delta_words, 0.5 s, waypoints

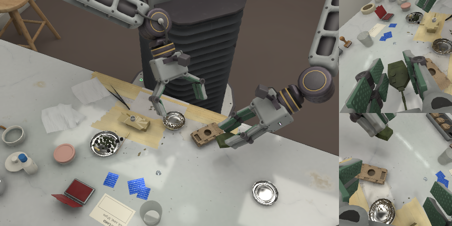R 36 685 520, 32 72 -62, -88 -1 -47, 112. L 160 683 432, -78 59 -20, -24 0 97, 38. Camera 815, 0 81 59, 100 0 0

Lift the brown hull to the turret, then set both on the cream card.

R right 62 down 43 away 19 tipnear 8 ccw 2 tipright 5 L right 1 tipaway 0 close 5
